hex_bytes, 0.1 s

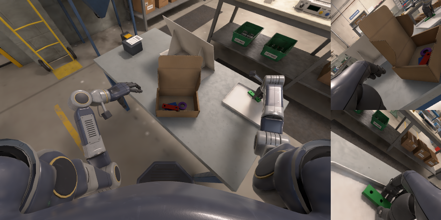R 572 633 460, 0 100 0, 82 1 57, 17, tips 16 30 124, 21 63 125, 4 61 125, -13 59 122, -28 59 109. L -169 521 364, 27 93 26, -67 37 -64, 96, tips 15 12 123, 21 -104 125, 4 -106 125, -12 -106 121, -28 -105 102. Base. Head 0 60. Camera 1454, 0 87 49, 100 0 0

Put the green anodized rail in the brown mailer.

8027F778B800800800FAF800800800800800800800800800800800800800800800800800800800800800000800800800800800800800800800800800800800800800800800800800800
